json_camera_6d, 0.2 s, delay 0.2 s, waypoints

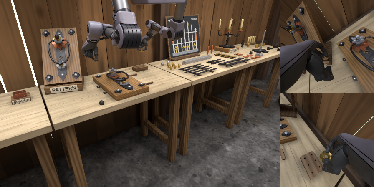R 12 -373 1578, -6 98 21, -90 -14 42, 8, tips 15 29 109, 22 60 111, 5 45 63, -12 43 56, -28 40 51. L -287 -201 1115, 3 90 43, 61 33 -72, 18, tips 16 -23 109, 23 -69 110, 5 -43 74, -11 -40 66, -27 -38 59. Base. Camera 1323, -3 -90 -43
{"right": {"position": [0.012, -0.373, 1.578], "rotation": [-0.436, 0.164, -0.885, -0.898, -0.140, 0.416], "gripper": 0.008, "thumb": [0.015, 0.029, 0.109], "index": [0.022, 0.060, 0.111], "middle": [0.005, 0.045, 0.063], "ring": [-0.012, 0.043, 0.056], "little": [-0.028, 0.040, 0.051]}, "left": {"position": [-0.287, -0.201, 1.115], "rotation": [0.792, -0.282, 0.542, 0.610, 0.326, -0.722], "gripper": 0.018, "thumb": [0.016, -0.023, 0.109], "index": [0.023, -0.069, 0.110], "middle": [0.005, -0.043, 0.074], "ring": [-0.011, -0.040, 0.066], "little": [-0.027, -0.038, 0.059]}, "base": [0.000, 0.000, 0.000]}

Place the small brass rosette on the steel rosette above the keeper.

{"right": {"position": [0.011, -0.372, 1.577], "rotation": [-0.436, 0.164, -0.885, -0.898, -0.140, 0.416], "gripper": 0.000, "thumb": [0.017, 0.042, 0.103], "index": [0.021, 0.049, 0.103], "middle": [0.005, 0.045, 0.063], "ring": [-0.012, 0.042, 0.056], "little": [-0.027, 0.040, 0.051]}, "left": {"position": [-0.288, -0.200, 1.113], "rotation": [0.790, -0.291, 0.539, 0.612, 0.325, -0.721], "gripper": 0.019, "thumb": [0.016, -0.023, 0.109], "index": [0.023, -0.069, 0.110], "middle": [0.005, -0.044, 0.074], "ring": [-0.012, -0.040, 0.066], "little": [-0.028, -0.039, 0.058]}, "base": [-0.041, 0.102, -0.002]}
